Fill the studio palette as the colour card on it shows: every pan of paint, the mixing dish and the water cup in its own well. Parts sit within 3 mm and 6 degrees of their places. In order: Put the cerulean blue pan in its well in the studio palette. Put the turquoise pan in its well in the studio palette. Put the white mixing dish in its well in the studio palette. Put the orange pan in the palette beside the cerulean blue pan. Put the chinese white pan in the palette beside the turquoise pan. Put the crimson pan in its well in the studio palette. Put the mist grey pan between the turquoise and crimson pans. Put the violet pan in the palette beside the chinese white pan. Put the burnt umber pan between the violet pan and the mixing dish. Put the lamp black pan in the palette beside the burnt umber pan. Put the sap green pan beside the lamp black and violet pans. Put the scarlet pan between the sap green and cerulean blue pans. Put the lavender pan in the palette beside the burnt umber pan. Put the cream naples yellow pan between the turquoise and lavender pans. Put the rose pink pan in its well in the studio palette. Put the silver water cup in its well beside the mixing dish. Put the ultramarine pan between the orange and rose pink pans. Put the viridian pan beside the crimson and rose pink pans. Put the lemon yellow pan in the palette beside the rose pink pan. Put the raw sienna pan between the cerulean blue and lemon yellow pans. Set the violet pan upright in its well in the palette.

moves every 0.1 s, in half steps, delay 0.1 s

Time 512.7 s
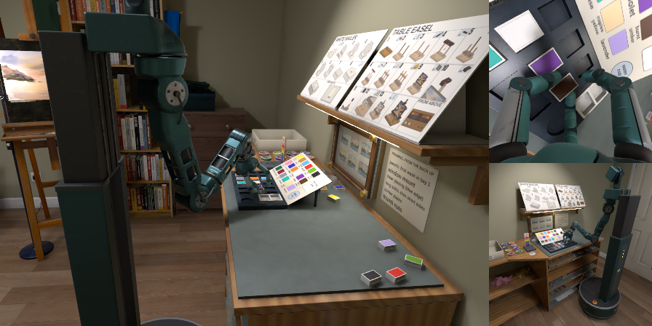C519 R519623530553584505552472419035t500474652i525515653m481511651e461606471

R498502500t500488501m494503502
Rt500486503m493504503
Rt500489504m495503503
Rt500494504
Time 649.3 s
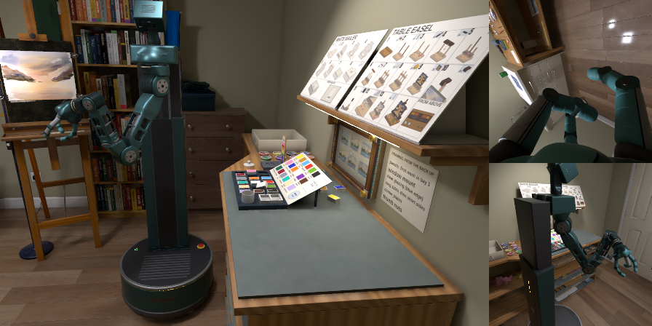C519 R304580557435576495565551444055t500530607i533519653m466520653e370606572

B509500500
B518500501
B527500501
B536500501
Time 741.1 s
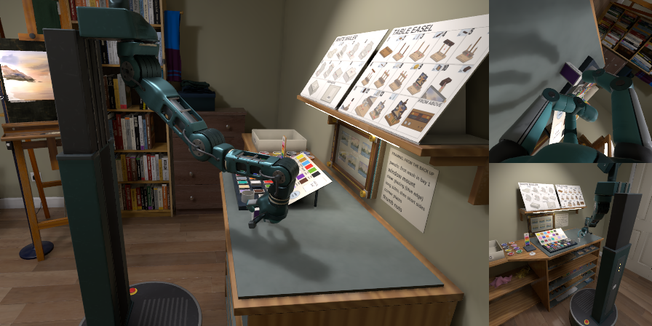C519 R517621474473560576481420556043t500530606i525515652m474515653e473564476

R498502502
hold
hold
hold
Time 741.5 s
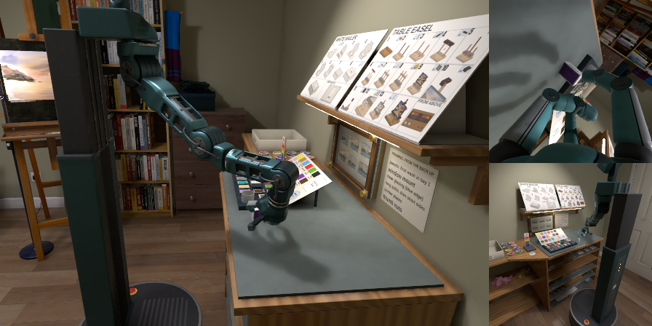C519 R517622475474557578481418554042t500530607i525515652m474515653e474562474

R497512510
R495522518
R494522522
R495516518
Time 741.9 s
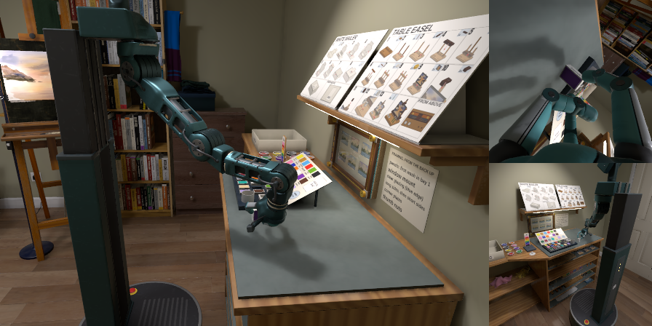C519 R516625477474557578481418554043t500530606i525515652m474515653e473565476

R495514514
R497510510
hold
R498502502
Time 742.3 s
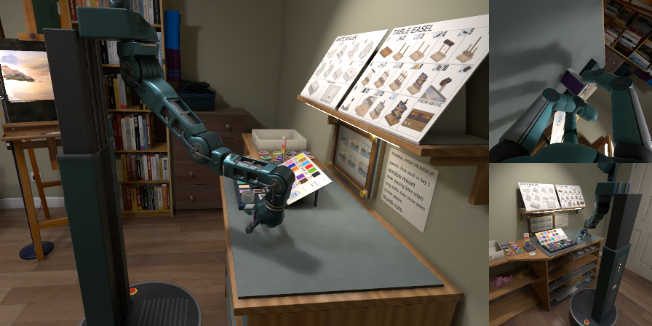C519 R515627480474557578481418554042t500530607i525515652m474515653e471567478

hold
hold
Ri495497501m506496500
hold
Ri494497500
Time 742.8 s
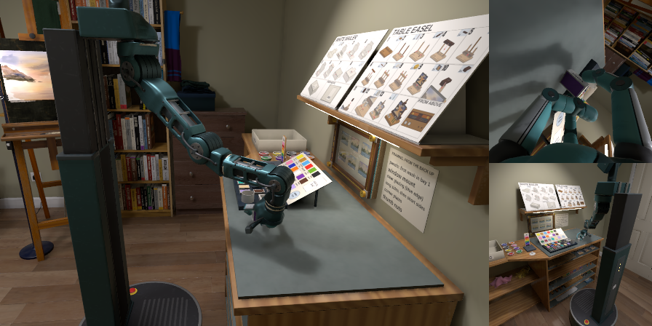C519 R515627480474557578481418554041t500530606i525514652m475514653e471568478

Rm503498500
Ri495497498m504498499
Ri492496498m506497498
Ri491495497m507496497
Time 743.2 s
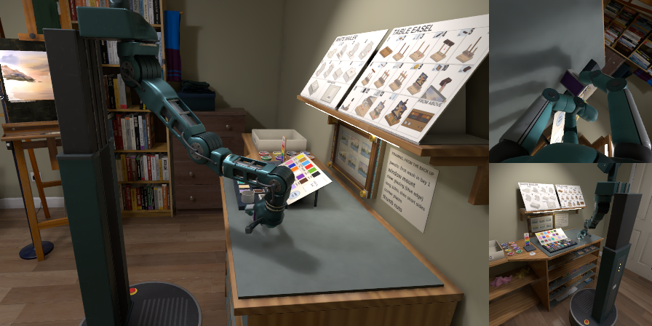C519 R515627480474557578481418554036t500530606i521512653m479512653e471568478

Ri491495497m509495497
Ri490495496m510494496
hold
hold
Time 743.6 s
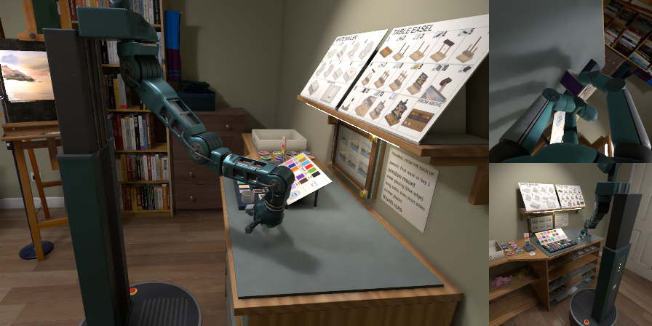C519 R515627480474557578481418554034t500530607i520512653m480511653e471568478

R500486500
R500470500
R502466502498496496500
R499468508497494490500
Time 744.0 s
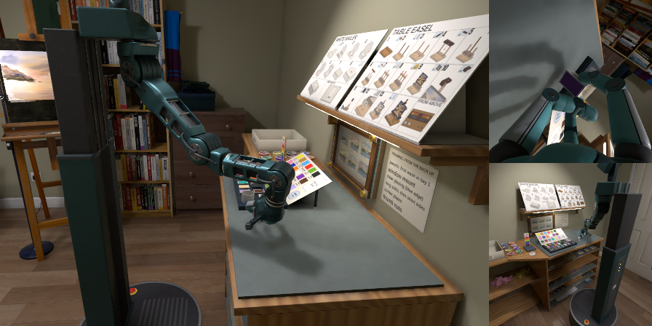C519 R515623480474558577481418555034t500530606i520512653m480511653e470569478

R499470516493490479500
R500472524490486471500
R500472534488484467500
R499470544487484463500
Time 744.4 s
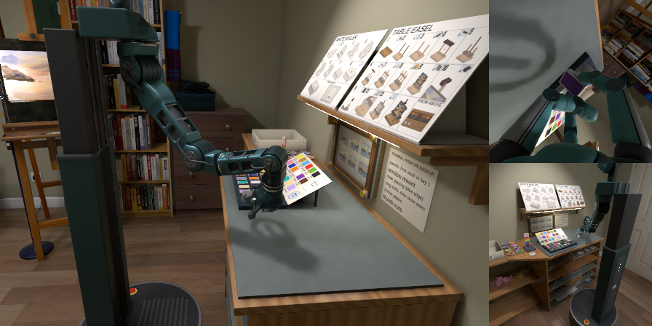C519 R515617483478567571463427557034t500530607i520512653m480511653e465576483

R500472552485484459500
R500474562483484455500
R499474574482482449500
R500476584480480444500
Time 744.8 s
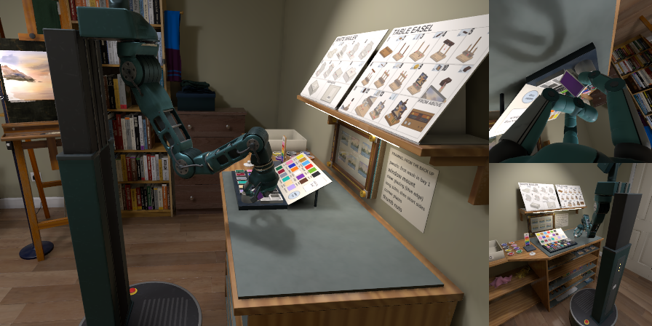C519 R516612495494580560436451559034t500530606i520512653m480511653e455586493

R499482592478480442500
R497488596476478440500
R497494596472478442500
R497498594468476444500
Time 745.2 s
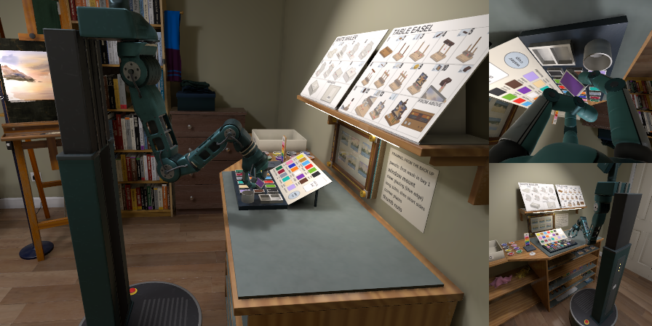C519 R516609515522586545414495551034t500530606i520512653m480511653e438595506

R496506588466474447500
R494512578461472451500
R495518566455472457500
R498522554451474462500
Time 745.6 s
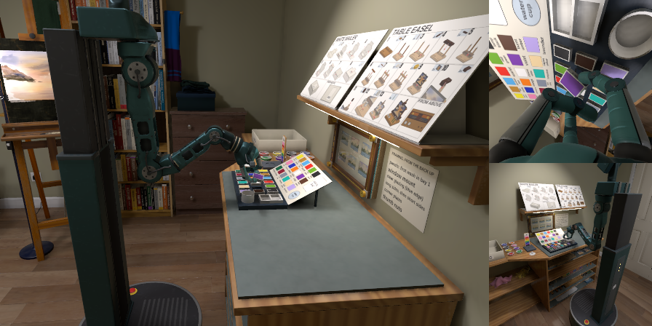C519 R516610533547584527413540528034t500530607i520512653m480511653e417599512

R497524542450476470500
R498524530453478479500
R499520518465484485500
R499514508477490490500
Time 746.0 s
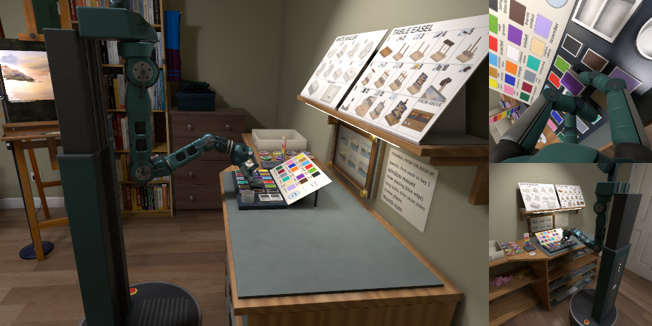C519 R516615541561579507421561494034t500530606i520512653m480511653e409599509

hold
hold
R500500500500500500500
hold
hold
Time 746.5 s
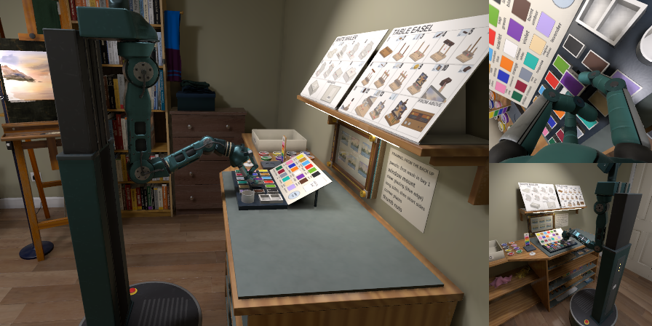C519 R516616541563577503423563487034t500530607i520512653m480511653e408599509

R500506498510500501500
R498512498518500501500
R498518498514500501500
R498520500
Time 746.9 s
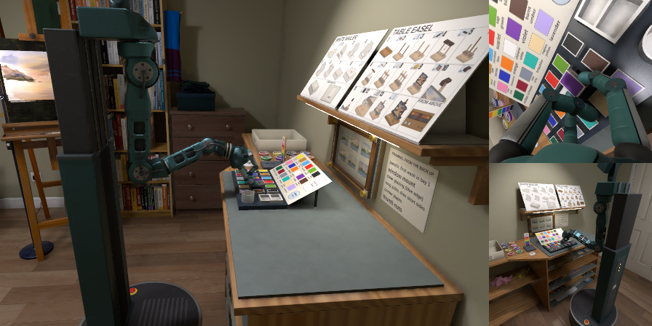C519 R516618541563577508423563491034t500530606i520512653m480511653e407599508

R500518500
R500516500
R502510500
R500506500
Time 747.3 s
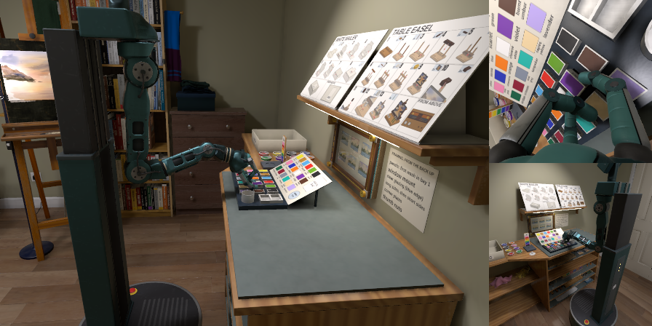C519 R515622541563577510423563493034t500530606i520512653m480511653e406598508

R498504500498500502500
R498504498498500506500
R502504500495500510500i493496497m502499499
R504502502493500510500
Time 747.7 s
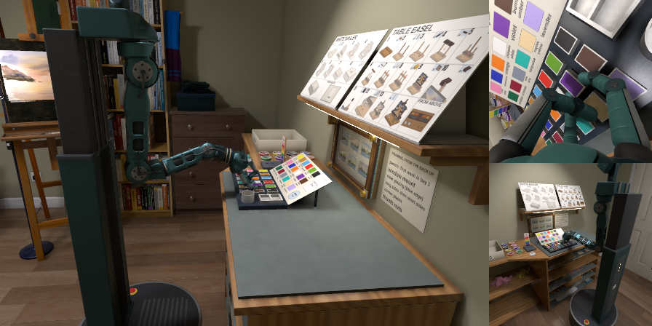C519 R515622541561578509422562492034t500530606i519511653m480512653e406599508

R504502502493500508500m503498498
hold
hold
hold
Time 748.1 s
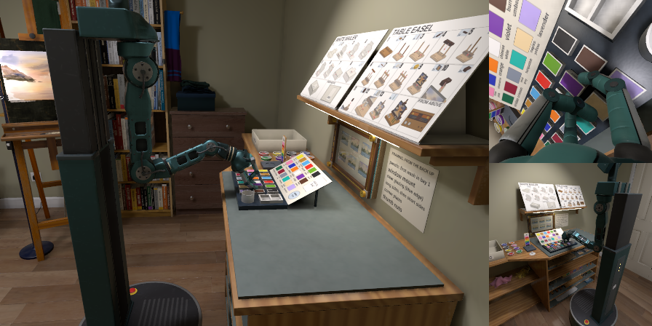C519 R516623541557582506419557490034t500530606i519511653m479512653e409599509

R500494500
R500484500
R502478500
R500478502
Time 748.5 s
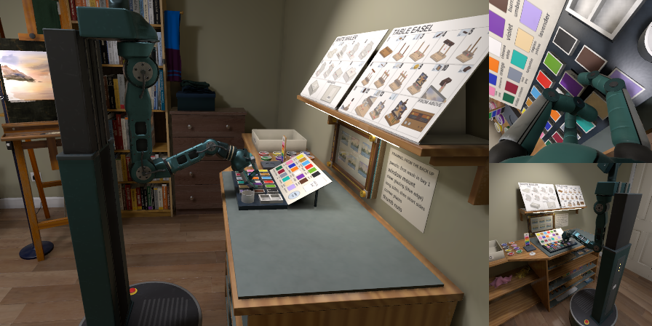C519 R516621541557582506419557490034t500530607i519511653m478513653e410599510

hold
R500496500m504497498
hold
Rm504497498
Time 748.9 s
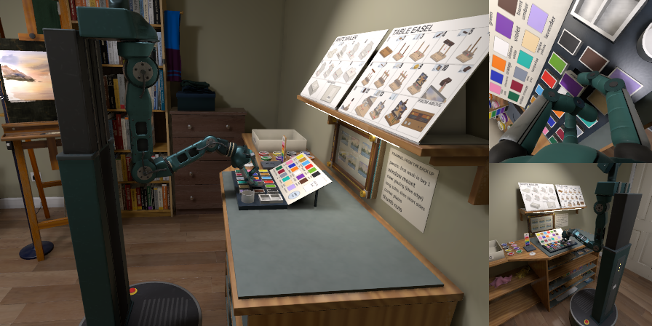C519 R516618541557582506419557490035t500530606i518511653m478513653e410599510

R500500500502500498500
R500500498506502496500
R498502494513504493500
R498504494517506491500
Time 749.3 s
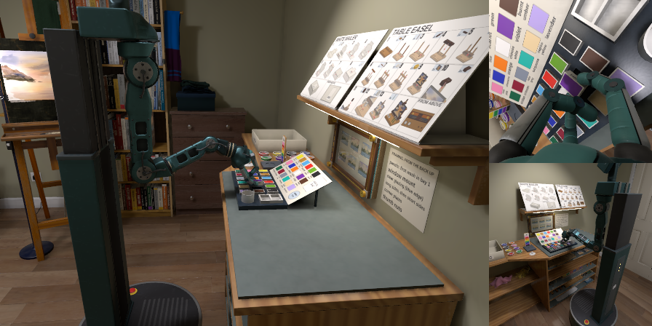C519 R516618541558581507420559491035t500530607i518510652m477513653e409599510

R498506494515506491500
R500508496508502495500
R500510500
R500512500
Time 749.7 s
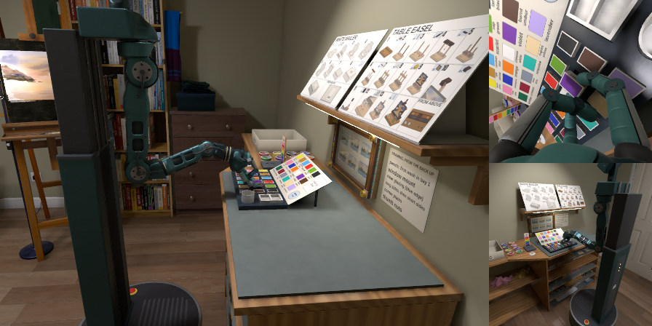C519 R516620540563577513423564500035t500530606i518510652m477513653e405598508

R500514500
R500510500
R500506500
R498506498500500502500
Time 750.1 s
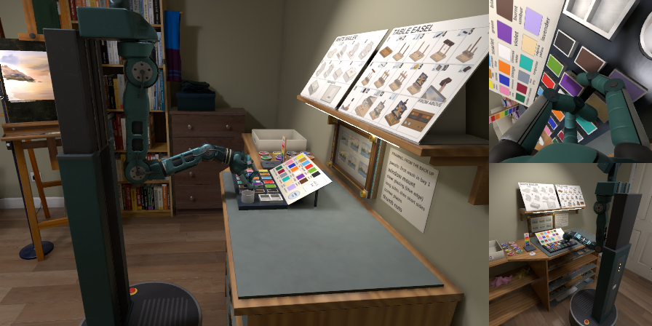C519 R516622540563576513423564500034t500530606i518510652m477513653e405598508

R498506498498500504500
R502504500493502508500i497498499m505497498
R504504502493502512500m505497498
R504502502495500508500i498499499
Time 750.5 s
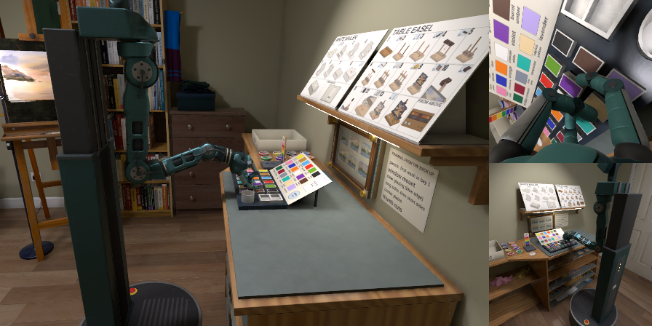C519 R516622540561578511421562499034t500530606i516509651m476514653e406599508

Rm504497498
hold
hold
R500494500
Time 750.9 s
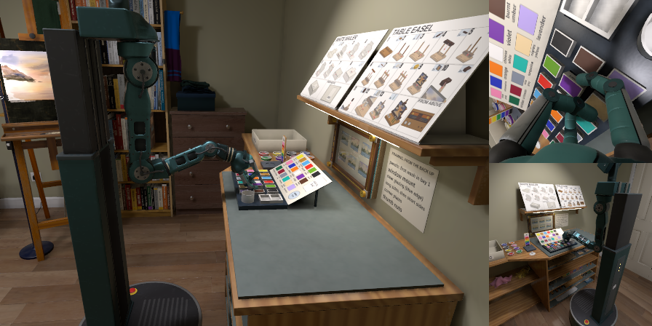C519 R516623540558581509419559497035t500530606i516510652m476514653e408599509

R500486500
R502478500500500500500
R502478500m503498499
R500488500
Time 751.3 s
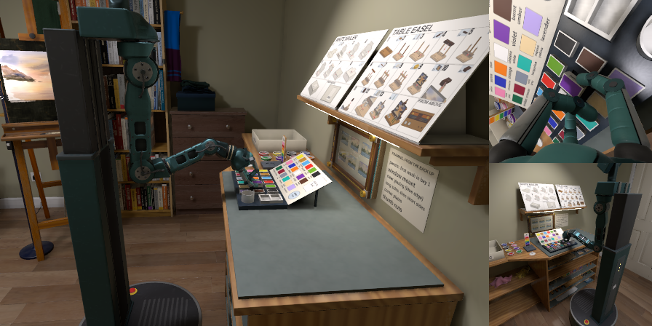C519 R516620540558581509419559497035t500530607i517510652m476514653e409599509

hold
hold
R500500500506502496500
R498502498513506493500
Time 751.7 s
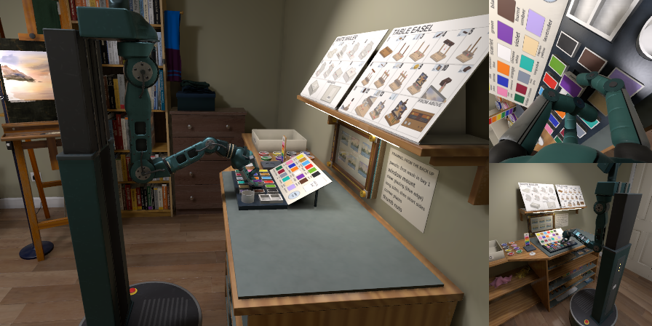C519 R516619540559581509419559498035t500530606i517510652m476514653e409599509

R498504494515506491500
R498504496513506491500
R498506498508504495500
R498510500
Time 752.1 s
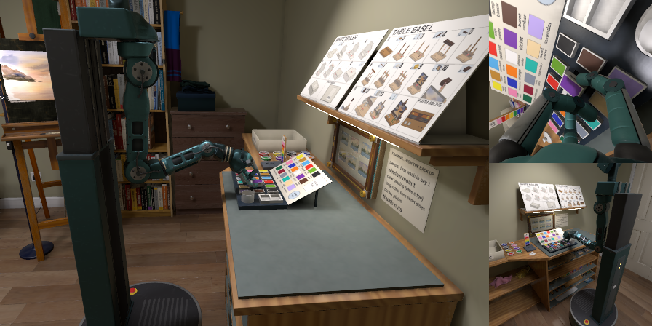C519 R516619540564576514423563507035t500530607i517510652m476514653e405598508

R500512500
R500514500
R500510500
R500508498
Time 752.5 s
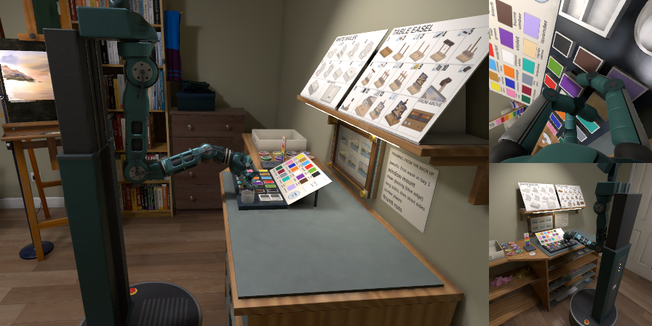C519 R516622540564575515423564508035t500530606i516510651m476514653e405598508

R500508500498500502500
R500508500496500506500i499499500
R502506500495500510500i501500500
hold
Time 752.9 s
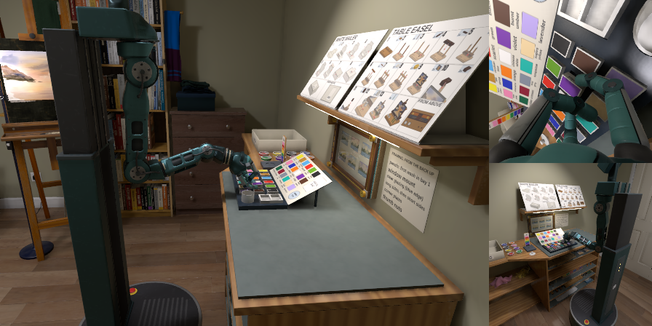C519 R516622540562577513422562506034t500530606i515508651m474515653e405598508

Rm504497498
R500500500500500500500i501500501m503497499
Ri501500501m503497499
Rm503497499
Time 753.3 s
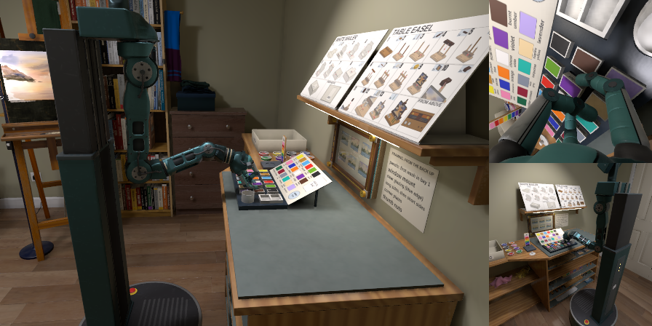C519 R516622540561578512421561506035t500530607i516509651m475515653e406599508

Rm503497499
Rm503497499
Rm503497499
R502500500498500506500m503497498
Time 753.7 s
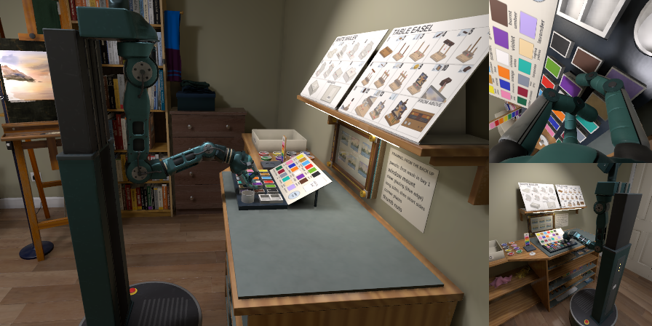C519 R516622540561578512421561506035t500530606i516509652m475515653e406599508

R506496500493502512500m503497498
R508494503491502515500m503497499
R506494504493502518500m502497499
R504496502495502514500i498498499m501498499
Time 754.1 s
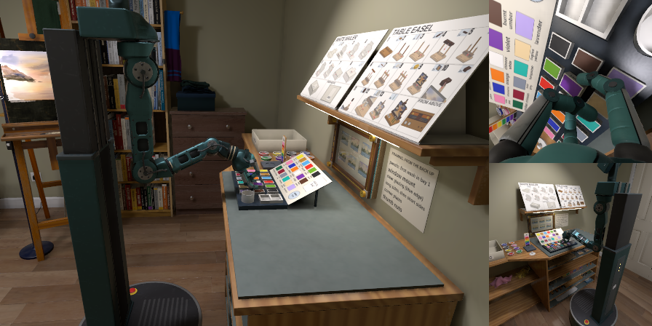C519 R516622540554584508416554504035t500530607i517510652m476514652e411599510

Rm502498499
Rm502498499
Rm502498499
Ri497498498m502498499
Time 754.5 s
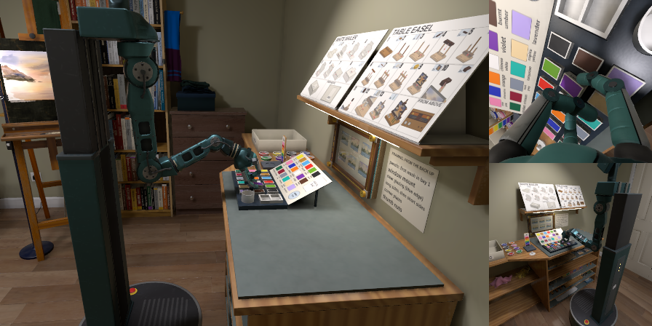C519 R517621540550586506413550504036t500530606i517510652m476514652e414599512

R500502500
hold
R500504500
R500504498
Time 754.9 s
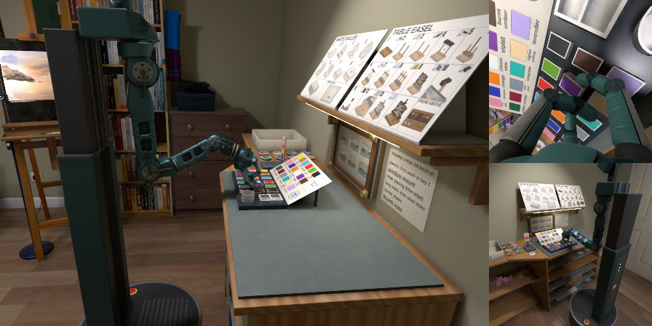C519 R517622540550586506413550504035t500530607i517510651m475514652e414599512

R500504498
R500504500
hold
hold
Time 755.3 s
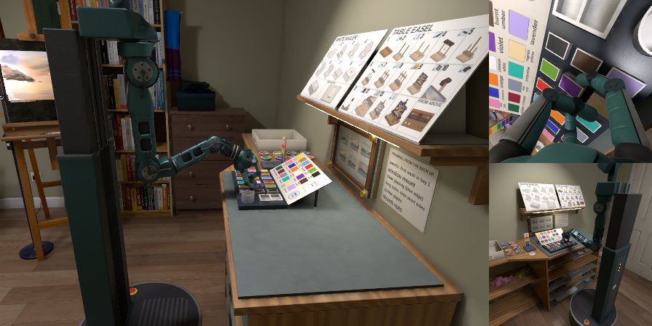C519 R517623540550586506413550504035t500530606i517510651m475514652e414599512

hold
R498500502
R500500502500500502500
R502500502498500506500
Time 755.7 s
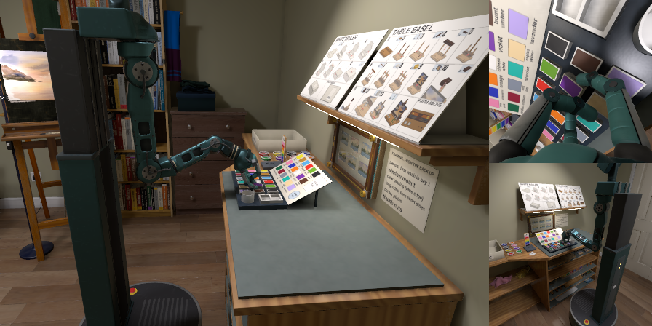C519 R516623540550586506413550504035t500530606i517510651m475514652e414599512

R502500500497500508500
R502502500500500506500
hold
R500500500500500502500
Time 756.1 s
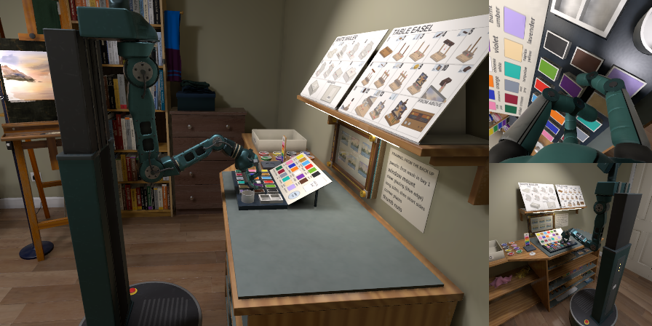C519 R517623540546589505411546503035t500530607i517510651m475514652e416599513

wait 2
R500502500
hold
R500502500
hold
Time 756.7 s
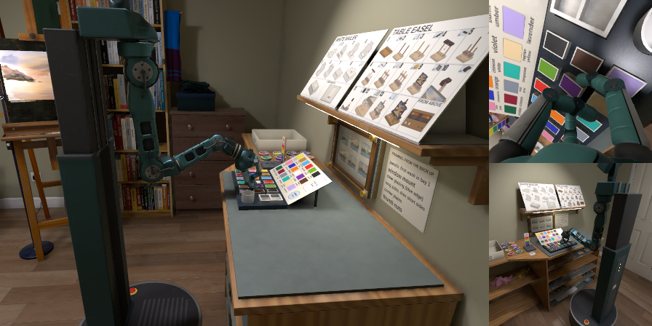C519 R517623540546589505411546503035t500530606i517510651m475514652e417599513

hold
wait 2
R502500500
hold
hold
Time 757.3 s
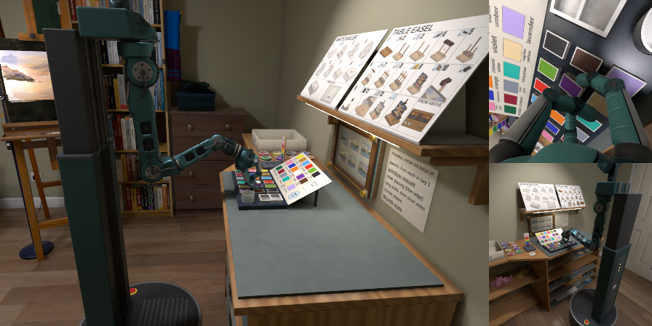C519 R517623540545589505411545503035t500530606i517510651m475514652e417599513

hold
Ri502501500m498501500
Ri504502500m496502500
Ri505503500m495503500
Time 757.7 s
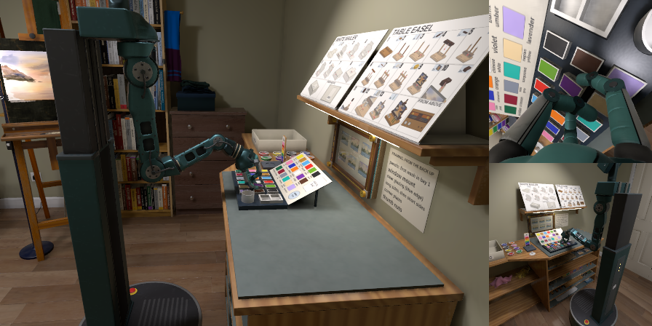C519 R517623540546589505411545503035t500530607i517510651m475514652e417599513

Ri505503500m495503500
Ri505503501m495503501
Ri505503502
Ri503502502m496502502
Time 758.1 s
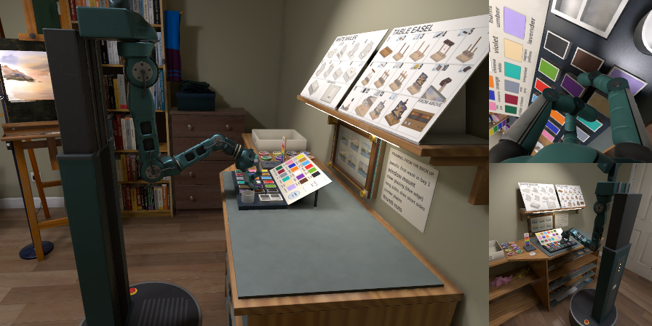C519 R517623540546589505411546503039t500530606i519511650m473515651e417599513

Ri500500502m498501502
Ri498499501m499500502
Ri497498501m500500502
Ri496498501m501500501
Ri498499500
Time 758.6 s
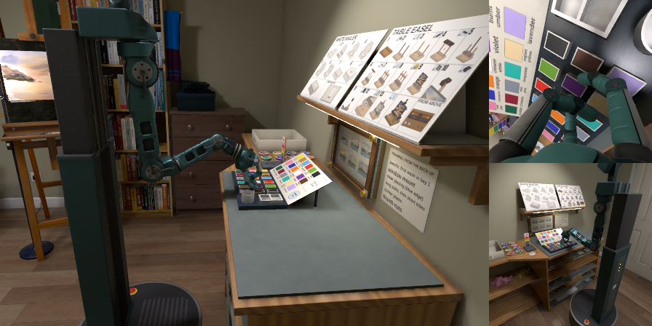C519 R517623540546589505411545503037t500530606i518510652m474515653e417599513

R500500500i500500499m500500499
R500486500502500500500i504502499m499501498
R502466498506502500500i505503499m497502498
R507450492518504499500i503502500m498501499
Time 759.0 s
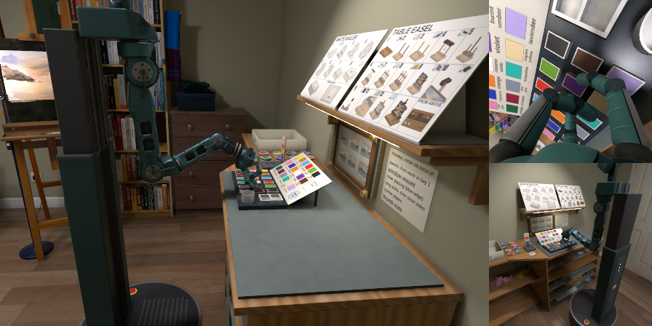C519 R517621540545589506411545504037t500530607i518510651m474515652e417599513

R509448487530506502500i500500501m499500501
R507464490524506502500
hold
hold
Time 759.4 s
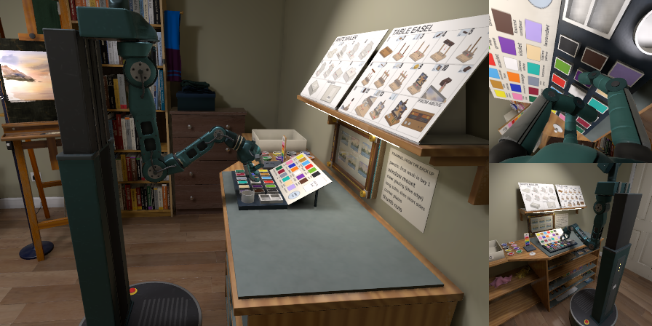C519 R518612538545587518411543515039t500530606i520511652m473516652e420599513

hold
R500500500
R502494496504500500500t500488520i499499500m509495500
R516462479526506504500t500451543i504502500m504498500
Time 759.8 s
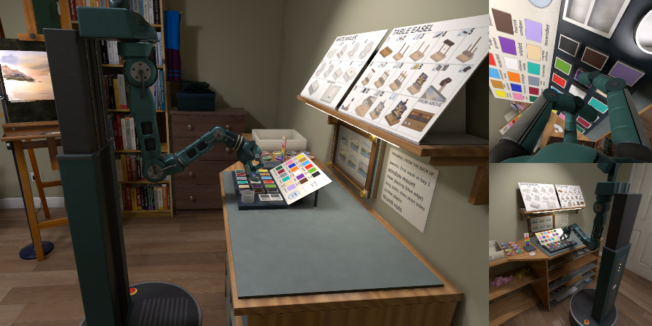C519 R518612539545587519411543515039t500529607i519511652m473516652e420599513

R529426460548510507500t500446541i509505500m498501500
R538410447554508508500t500453524i513508500m490506500
R540416445550504506500t500468507i513508500m488507500
R533432454538502505500
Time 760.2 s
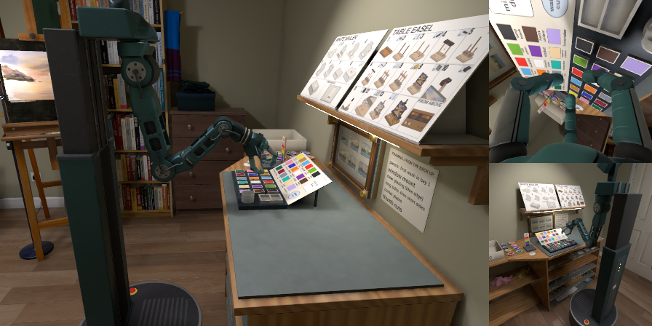C519 R525597530543579544411531532044t500474651i528516652m472516652e430598512

R522452468526500504500
R511474483514498503500t500496501
hold
R500500502500500500500
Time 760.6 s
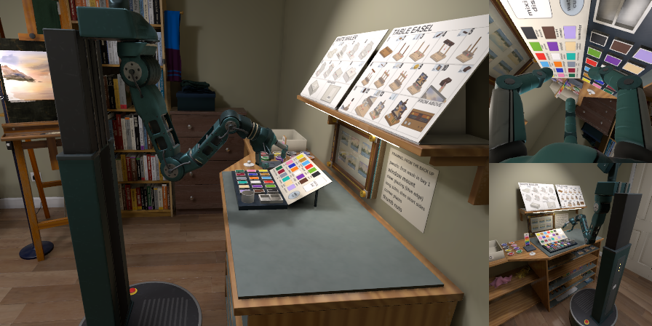C519 R529588525541572557410523536064t500460652i535520652m465520652e441595507

hold
hold
hold
hold
